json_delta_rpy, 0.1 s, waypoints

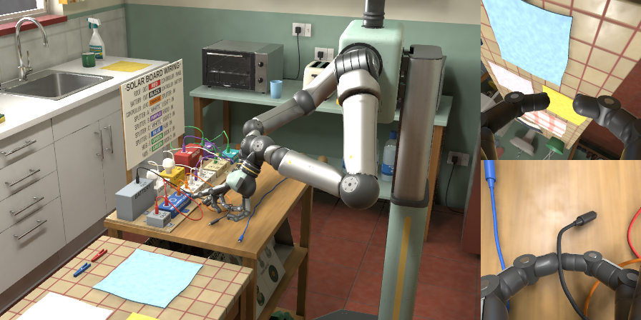R 465 152 40, 16 58 -80, 99 -5 16, 0, tips 0 -10 130, 23 87 141, 0 6 131, -23 89 140. L 417 381 139, 41 39 -82, -91 8 -41, 20, tips 0 20 129, 23 -102 129, 0 -18 131, -23 -101 130. Base. Camera -57 1860 947, 25 -89 -37, -96 -28 1

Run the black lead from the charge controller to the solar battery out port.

{"right": {"position": {"x": -5.2, "y": 3.2, "z": -2.9}, "rotation": {"roll": -0.7, "pitch": -0.7, "yaw": 4.7}, "thumb": {"thumb_x": 0.0, "thumb_y": 9.5, "thumb_z": -5.7}, "index": {"index_x": 0.0, "index_y": -0.1, "index_z": 0.1}, "middle": {"middle_x": 0.0, "middle_y": -14.5, "middle_z": -8.4}, "ring": {"ring_x": 0.0, "ring_y": 0.4, "ring_z": -0.8}}, "left": {"position": {"x": 0.2, "y": -0.3, "z": -0.2}, "thumb": {"thumb_x": 0.0, "thumb_y": -1.0, "thumb_z": -1.6}, "index": {"index_x": 0.0, "index_y": -0.1, "index_z": 0.8}, "middle": {"middle_x": 0.0, "middle_y": -0.6, "middle_z": 0.0}, "ring": {"ring_x": 0.0, "ring_y": -1.6, "ring_z": -1.5}}, "base": {"forward": 0.0, "left": -0.1, "turn_left": 0.0}}
